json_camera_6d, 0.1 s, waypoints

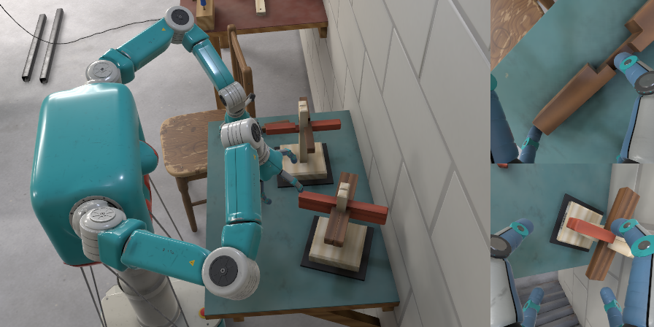R 87 41 1232, 45 46 76, 72 32 -62, 105, tips 0 -59 123, 59 0 124, 0 59 123, -59 0 123. L -18 -112 1775, 11 49 87, 99 -17 -3, 112, tips 0 63 123, 96 0 108, 0 -63 123, -95 0 109. Base. Camera 1252, -8 -67 -74
{"right": {"position": [0.087, 0.041, 1.232], "rotation": [0.534, -0.825, 0.187, 0.716, 0.323, -0.619], "gripper": 0.105, "thumb": [0.000, -0.059, 0.123], "index": [0.059, 0.000, 0.124], "middle": [0.000, 0.059, 0.123], "ring": [-0.059, 0.000, 0.123]}, "left": {"position": [-0.018, -0.112, 1.775], "rotation": [-0.133, -0.856, 0.500, 0.985, -0.168, -0.026], "gripper": 0.112, "thumb": [0.000, 0.063, 0.123], "index": [0.096, 0.000, 0.108], "middle": [0.000, -0.063, 0.123], "ring": [-0.095, 0.000, 0.109]}, "base": [0.000, 0.000, 0.000]}

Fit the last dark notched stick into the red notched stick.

{"right": {"position": [0.087, 0.041, 1.232], "rotation": [0.534, -0.824, 0.190, 0.716, 0.321, -0.620], "gripper": 0.105, "thumb": [0.000, -0.059, 0.123], "index": [0.059, 0.000, 0.123], "middle": [0.000, 0.059, 0.123], "ring": [-0.059, 0.000, 0.123]}, "left": {"position": [-0.018, -0.112, 1.774], "rotation": [-0.125, -0.857, 0.500, 0.986, -0.164, -0.035], "gripper": 0.112, "thumb": [0.000, 0.063, 0.123], "index": [0.096, 0.000, 0.108], "middle": [0.000, -0.063, 0.123], "ring": [-0.097, 0.000, 0.108]}, "base": [-0.001, 0.000, 0.000]}
